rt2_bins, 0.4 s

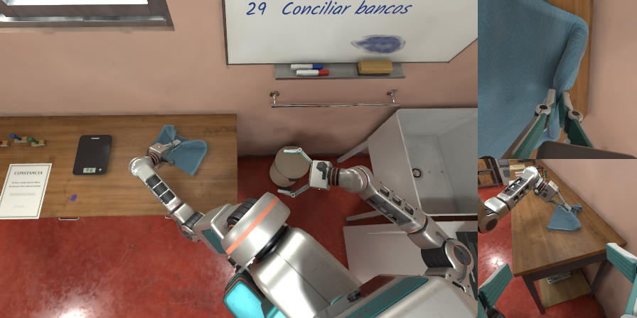R 291 329 1073, -42 77 -48, 82 55 16, 144. L 99 817 855, 72 21 -66, 63 18 75, 7. Camera 6 293 1942, 22 21 -95, 70 -72 0

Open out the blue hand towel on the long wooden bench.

0 128 128 128 128 128 128 0 77 113 144 133 110 128 246
